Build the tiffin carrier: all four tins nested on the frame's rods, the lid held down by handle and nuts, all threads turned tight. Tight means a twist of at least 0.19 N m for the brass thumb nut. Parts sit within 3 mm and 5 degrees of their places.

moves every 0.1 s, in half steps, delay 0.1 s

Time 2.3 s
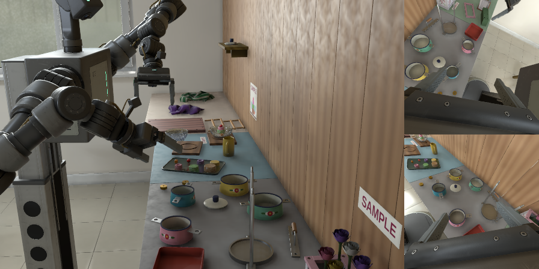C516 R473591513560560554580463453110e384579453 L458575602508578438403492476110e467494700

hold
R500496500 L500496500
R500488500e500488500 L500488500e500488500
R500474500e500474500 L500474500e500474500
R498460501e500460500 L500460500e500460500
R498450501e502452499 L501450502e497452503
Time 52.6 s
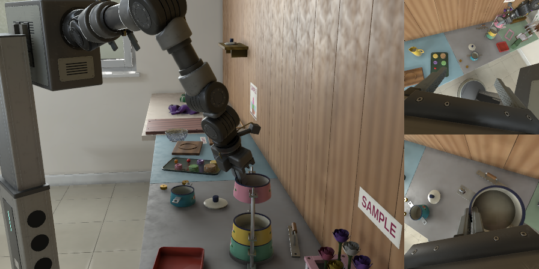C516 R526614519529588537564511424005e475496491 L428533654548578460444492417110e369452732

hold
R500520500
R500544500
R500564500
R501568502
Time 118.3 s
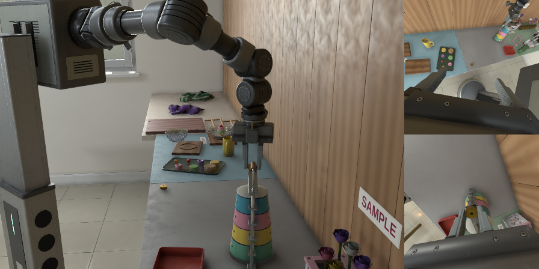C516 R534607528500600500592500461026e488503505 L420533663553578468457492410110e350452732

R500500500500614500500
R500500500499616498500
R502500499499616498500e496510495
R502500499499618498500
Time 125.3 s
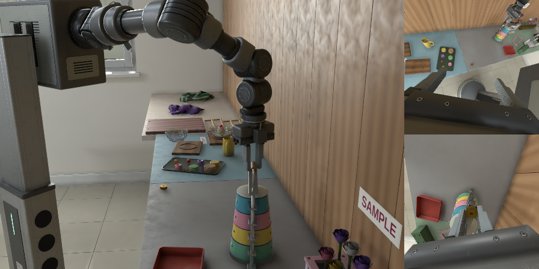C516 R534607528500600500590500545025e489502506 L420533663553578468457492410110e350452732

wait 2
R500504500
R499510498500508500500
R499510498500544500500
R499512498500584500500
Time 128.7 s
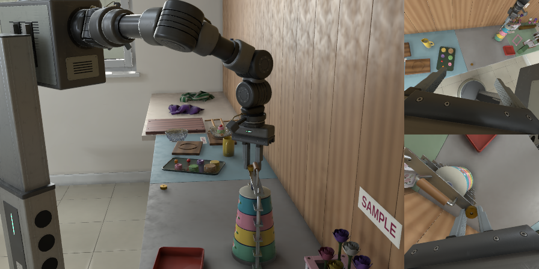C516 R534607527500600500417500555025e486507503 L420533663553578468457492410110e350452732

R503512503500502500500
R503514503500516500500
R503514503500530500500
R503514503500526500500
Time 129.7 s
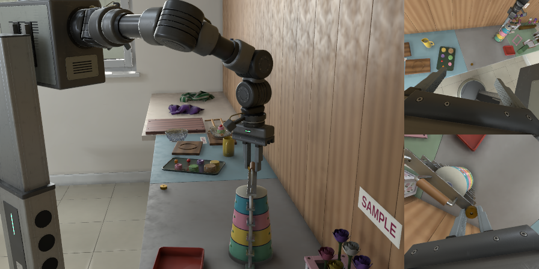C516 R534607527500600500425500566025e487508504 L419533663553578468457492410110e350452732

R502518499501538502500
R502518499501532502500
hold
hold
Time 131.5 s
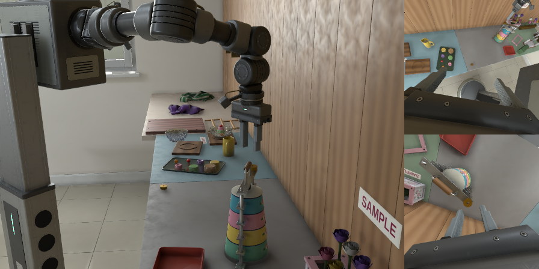C516 R530591533501600500432500574038e483500501 L420533662553578468457492410110e350452732

R425518597501464502500
R429534591501464502500
R431548588501464502500
R433556583501464502500
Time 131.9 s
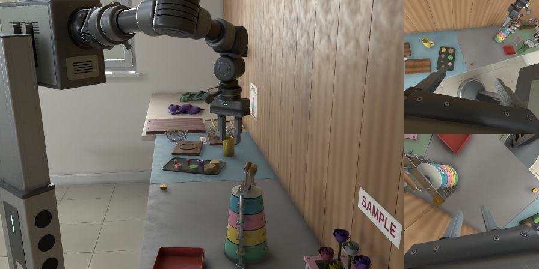C516 R516595551500600500417500555042e488502505 L420533663553578468457492410110e350452732

R433562583503462501500
R434562585502462499500
R434562585500464500500
R435564582500464500500
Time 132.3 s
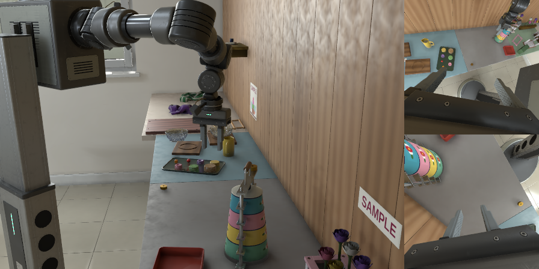C516 R503607568500600500405500533042e498512516 L420533663553578468457492410110e350452732

R437564582500464500500
R437562582500464500500
R435562582500464500500e540586600
R433562583501464502500e531584606
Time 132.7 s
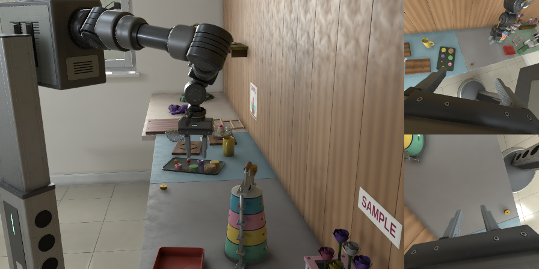C516 R490619584500600500400500509042e507528533 L420533663553578468457492410110e350452732

R435562582500464500500e523584613
R434562580500464500500e513584613
R435562582500464500500e507574621
R436560580500466500500e498568618
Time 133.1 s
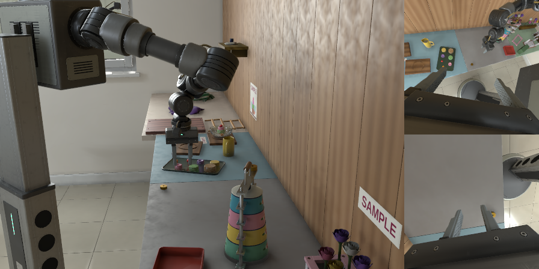C516 R477632600500600500401500484042e510544556 L420533663553578468457492410110e350452732

R440558578500466500500e487564614
R441556571500468500500e483552607
R447550565500472500500e483538598
R458540554502476499500
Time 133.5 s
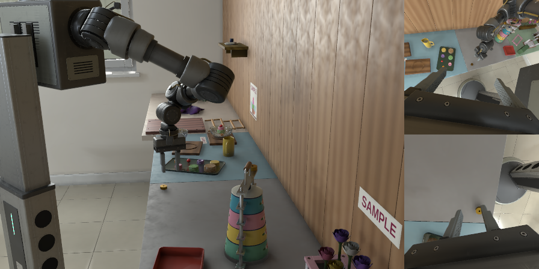C516 R465643615500600500407500462042e507555578 L420533663553578468457492410110e350452732

R468530540502482499500
R481516522500490500500
hold
hold
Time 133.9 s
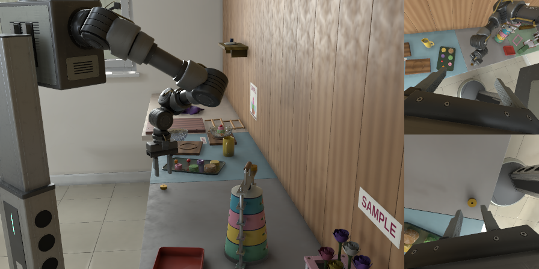C516 R460649622500600500412500452042e505559585 L420533663553578468457492410110e350452732

R500500500
hold
hold
R499516498
R501530497
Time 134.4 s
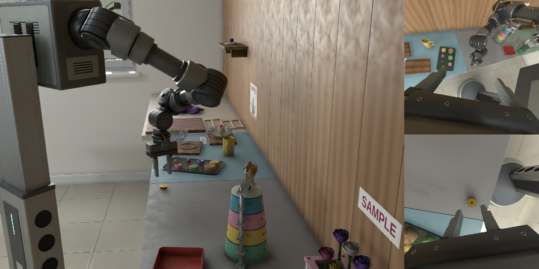C516 R460649622500600500412500452042e504559585 L420533663553578468457492410110e350452732

R500538496
R502536499
R499536498
R500534500
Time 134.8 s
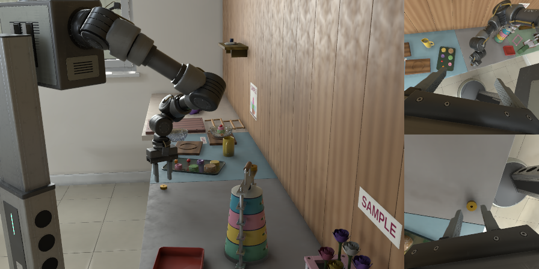C516 R460656621500600500412500452042e502563583 L420533663553578468457492410110e350452732

R500532500
R500530500
hold
R499508498
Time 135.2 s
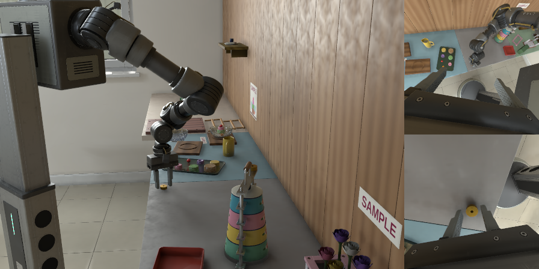C516 R460662621500600500412500453042e501566582 L420533663553578468457492410110e350452732

hold
R500500500500500500460
R500500500500500500460
R500500500500500500460
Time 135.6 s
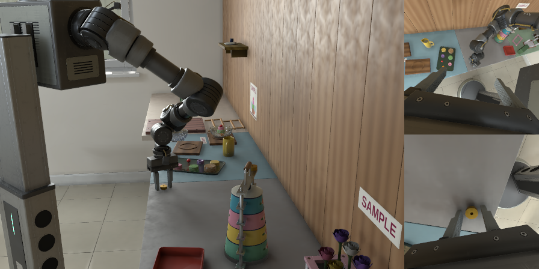C516 R460663621500600500412500452029e501566582 L420533663553578468457492410110e350452732

R500500500502500499471
hold
R500500500500500500500
hold
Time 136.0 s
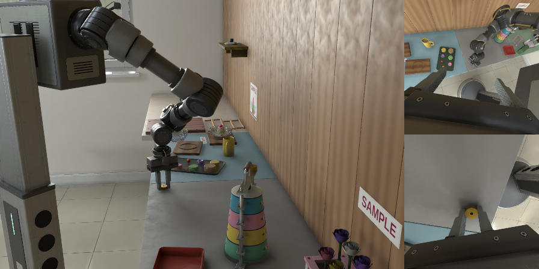C516 R460663621500600500412500452026e501566582 L420533663553578468457492410110e350452732

hold
hold
hold
R500474500
R500446500
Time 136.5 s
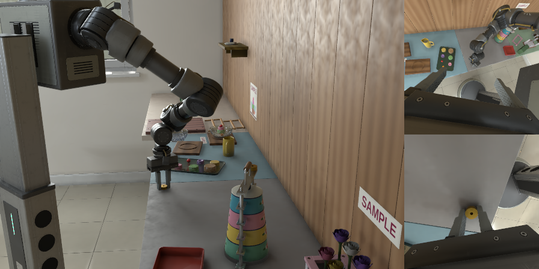C516 R460662621500600500412500452026e501565582 L420533663553578468457492410110e350452732

R504420494500498500500e527458509
R509412484500494500500e531448503
R524414461500484500500
R539422438498476501500
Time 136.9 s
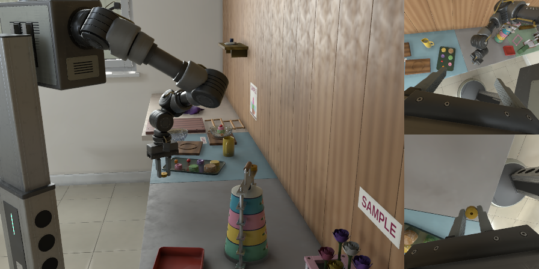C516 R462645618500600501414500448026e507556581 L420533663553578468457492410110e350452732

R549434420498470501500
R551442415500466500500
R554446411500464500500
R552446412500464500500
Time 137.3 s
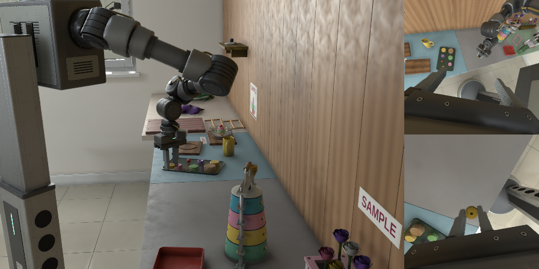C516 R472633602500600501428500431026e512543560 L420533663553578468457492410110e350452732

R552444412500466500500
R553444414500466500500
R555444413500466500500
R555444413500466500500
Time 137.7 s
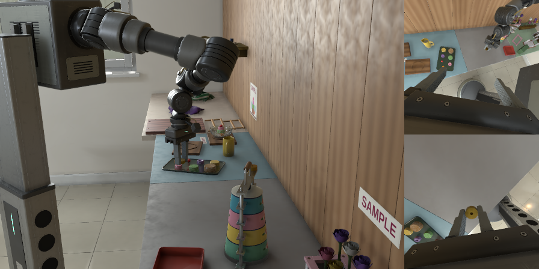C516 R483622585500600501446500416026e508527535 L420533663553578468457492410110e350452732

R554444411499466498500
R553446414499464498500
R553446414500464500500
R553444414500466500500
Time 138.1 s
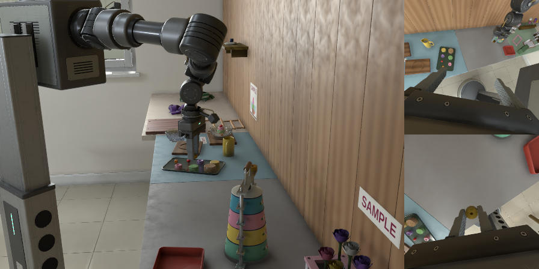C516 R493611568500600500467500406026e497512514 L420533663553578468457492410110e350452732

R553444414500466500500e430448428
R553446414498466501500e430460434
R553448414500464500500
R553450407499464498500
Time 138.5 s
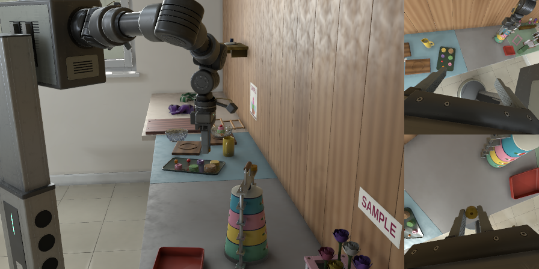C516 R504600551499600501490500401026e483503501 L420533663553578468457492410110e350452732

R550456404499464498500
R544464400498464501500
R540476395498464501500e457478476
R536486392500464500500e463482480
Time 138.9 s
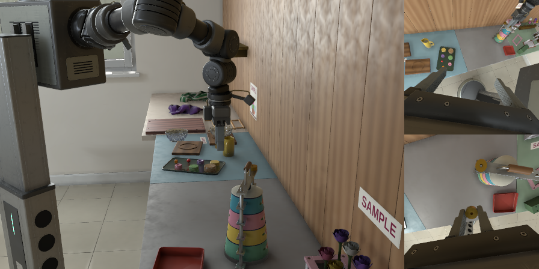C516 R513593531499600500514500401026e473497495 L420533663553578468457492410110e350452732

R533494389499464498500e466484483
R531498388499464498500
R529500389499466498500
R529498395500468500500
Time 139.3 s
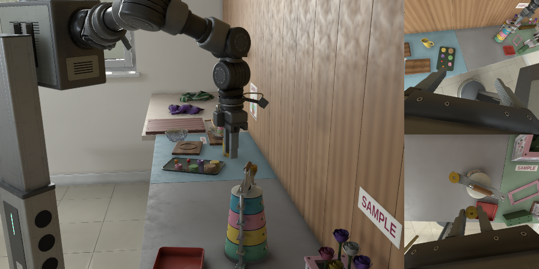C516 R519593509500600501537501407026e468494493 L420533663553578468457492410110e350452732

R525502403498470501500
R522508417497474499500
R514526446499482498500
R507542472499490498500
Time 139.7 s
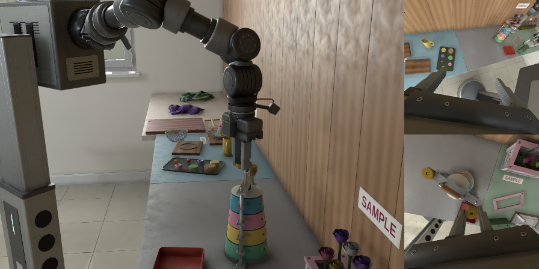C516 R523595493500600500552500415026e470493494 L420533663553578468457492410110e350452732

R502548493e513530501
R500540500
R501524502500500500500
hold
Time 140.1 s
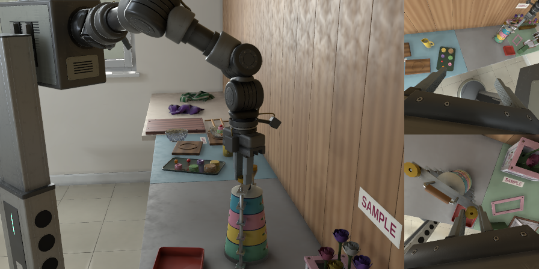C516 R524603492500600500554500416026e472497494 L420533663553578468457492410110e350452732

R498500501
hold
hold
R497502499
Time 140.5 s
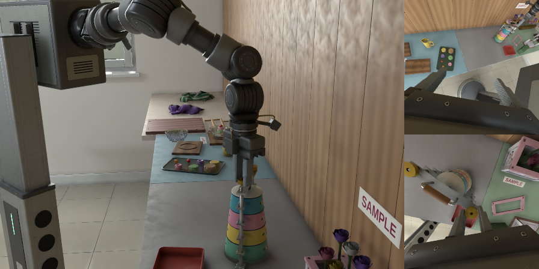C516 R524603492500600500554500416026e473498494 L420533663553578468457492410110e350452732

R496506500
R494508500
R496508501
R498508501
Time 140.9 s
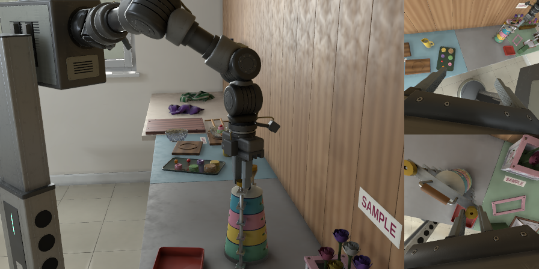C516 R523604492500600500554500416026e472498494 L420533663553578468457492410110e350452732

R500510500
R500510500
R500510500
R498508501
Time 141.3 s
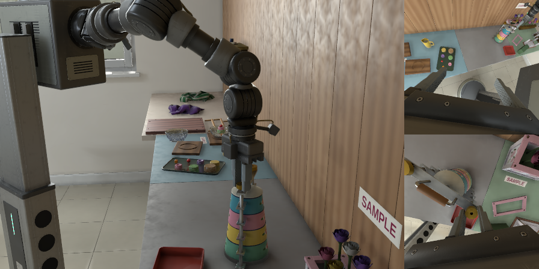C516 R523606492500600500554500416026e473499495 L420533663553578468457492410110e350452732

R498506501
R500498500
hold
hold
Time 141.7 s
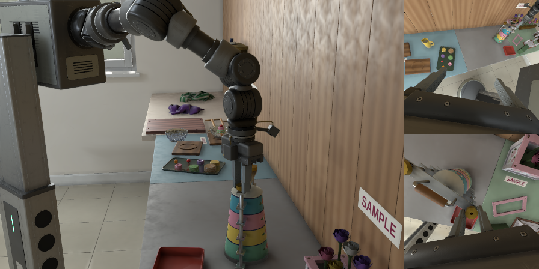C516 R523607492500600500554500416026e473499495 L420533663553578468457492410110e350452732

hold
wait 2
R501498502500546500500
R501498502500594500500
R501498502500620500500e488526490
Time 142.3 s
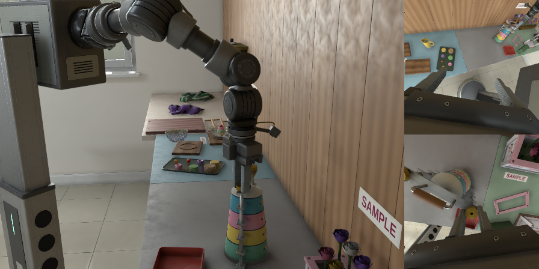C516 R523607492500600500528500404026e473500494 L420533663553578468457492410110e350452732

R500498500500624500500
R500498500500624500500
R498498501500624500500e485526489
R498498501500624500500
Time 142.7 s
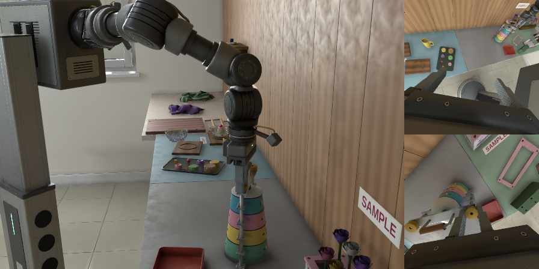C516 R523607492500600500447500415026e470505492 L420533663553578468457492410110e350452732

R498498501500622500500
R498498501500622500500e489530493
R498498501500622500500
R498498501500624500500
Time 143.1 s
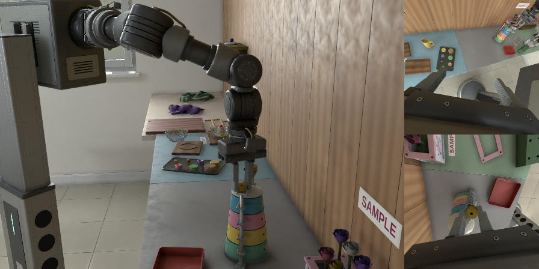C516 R523607492500600500402500482026e468511491 L420533663553578468457492410110e350452732

R498498501500622500500e499508498
R498498501500622500500e500498500
R498498501500622500500
R498498501500622500500e502496499
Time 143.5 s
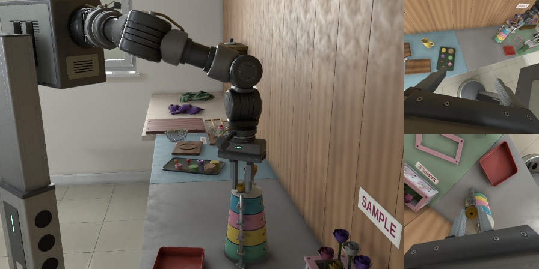C516 R523607492500600500420500561026e467512491 L420533663553578468457492410110e350452732

R498498501500622500500
R498498501500624500500e500496500
R498498501500624500500e498496501
R498498501500622500500
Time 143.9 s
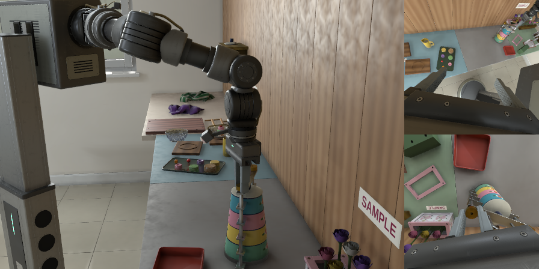C516 R523607492500600500491500600026e467512491 L420533663553578468457492410110e350452732

R498498501500622500500e500498500
R498498501500622500500
R498498501500624500500
R499498503500624500500
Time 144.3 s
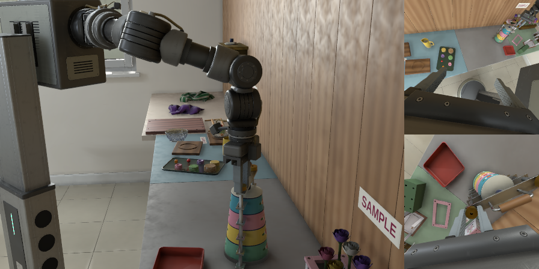C516 R523607492500600500567500574026e467513490 L420533663553578468457492410110e350452732

R499498503500616500500e493540498
R499498503500576500500
R499498503500534500510
R501498502500508500509
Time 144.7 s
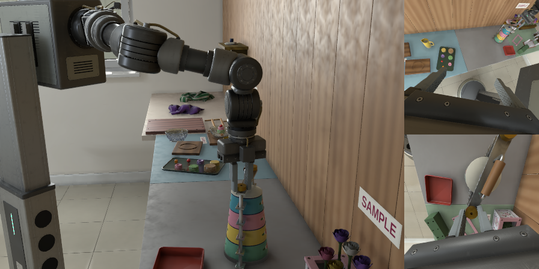C516 R523607492500600500596500527026e466519490 L420533662553578468457492410110e350452732

hold
hold
hold
hold
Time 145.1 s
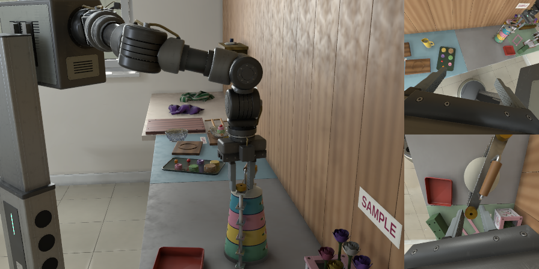C516 R523607492500600500596500527035e466519490 L420533663553578468457492410110e350452732

hold
R498500501
R498498501500476500500
R500498500500432500500e509472501
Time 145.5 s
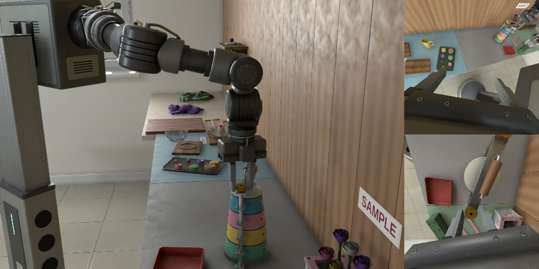C516 R523607492500600500595500531035e466518490 L420533663553578468457492410110e350452732

R500500500500396500500
R500500500500382500500
R500500500500382500500
R500498500500382500500
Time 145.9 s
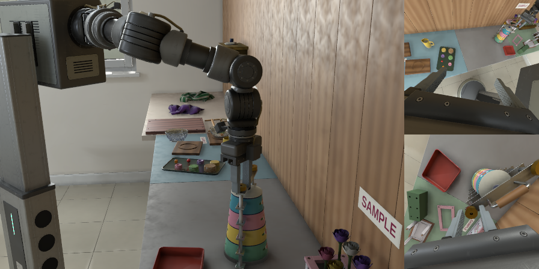C516 R523607492500600500549500587035e468511491 L420533663553578468457492410110e350452732

R500500500500380500500
R500500500500380500500e508478504
R499500503500380500500
R498498501500380500500
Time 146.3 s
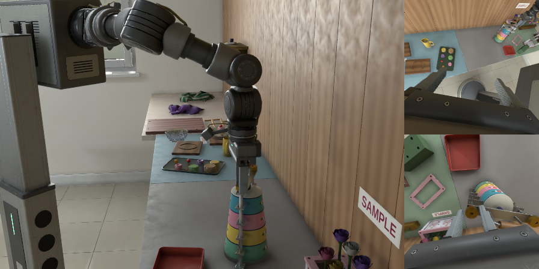C516 R523607492500600500471500596035e470506492 L420533663553578468457492410110e350452732

R500498500500380500500
R500500500500382500500
R500500500500380500500e509480507
R500500500500380500500
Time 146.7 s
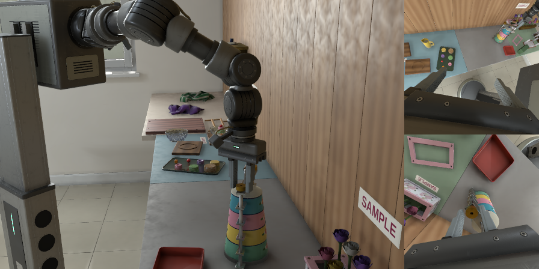C516 R523607492500600500410500544035e472501494 L420533663553578468457492410110e350452732

R500498500500380500500
R500498500500380500500
R500500500500380500500
R500500500500380500500
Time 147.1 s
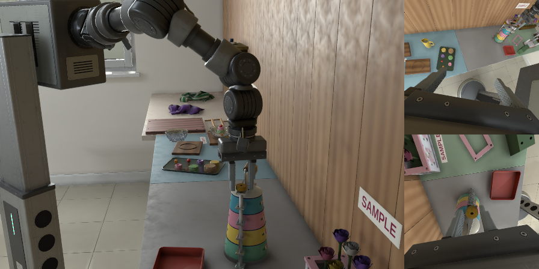C516 R523607492500600500407500465035e475496496 L420533663553578468457492410110e350452732

R498500501500382500500e511480511
R498498501500380500500
R500498500502382499500
R500500500502380499500e511482513
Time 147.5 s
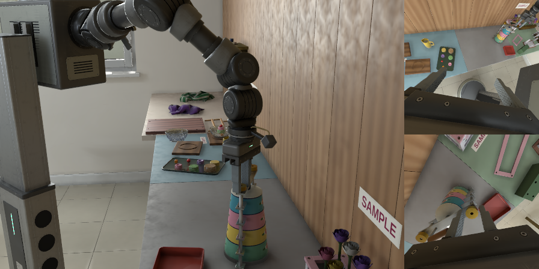C516 R523607492500600500461500408035e478492499 L420533663553578468457492410110e350452732

R500500500500380500500
R501500502500380500500
R500500500500380500500e514486514
R500500500500380500500
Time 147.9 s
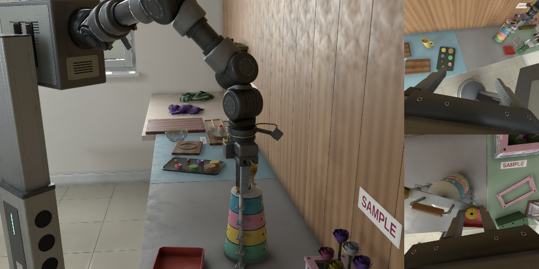C516 R523607492500600500540500409035e481490502 L420533663553578468457492410110e350452732

R500498500499382498500
R498498501500380500500
R500498500500380500500
R500500500500380500500e511492513
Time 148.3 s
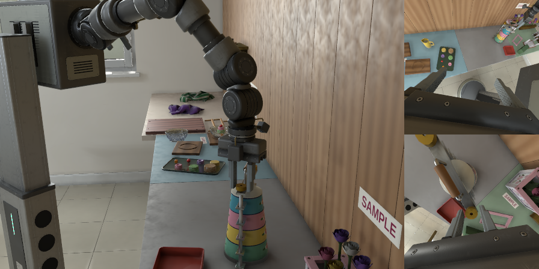C516 R523607492500600500594500466035e484487505 L420533663553578468457492410110e350452732

R500500500500380500500
R500500500500382500500
R497500499500406500500
R498500501500448500500
